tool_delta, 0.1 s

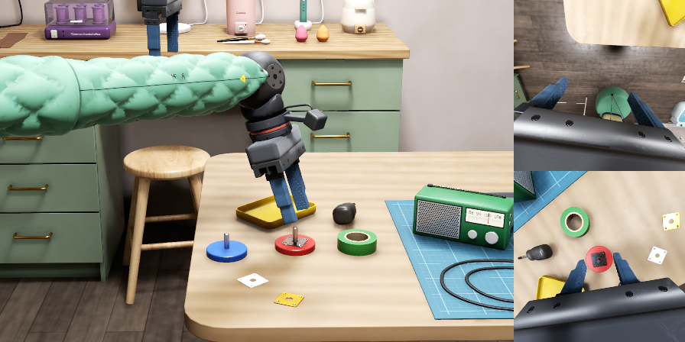R 57 486 1237, 29 95 -11, -36 0 -93, 50. L -178 312 1616, 0 100 0, -18 0 -98, 110. Camera 555, 0 32 95, 100 0 0

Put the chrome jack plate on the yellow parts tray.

R499499507500500501497 L500500500500500500500
